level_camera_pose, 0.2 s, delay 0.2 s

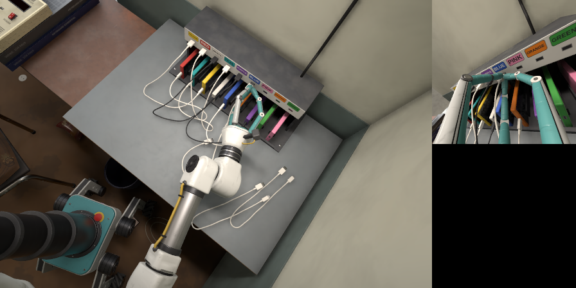R 161 694 398, 31 6 95, 42 89 -19, 1, tips 0 -9 198, 3 3 198, -6 6 198. Base. Camera 841, 8 95 31, 100 -8 0
R540674350531506595542589481001t500500500i500500500m500500500 B500500500

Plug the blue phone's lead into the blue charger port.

R541674350531506595542589481008t500513495i485490493m517488492
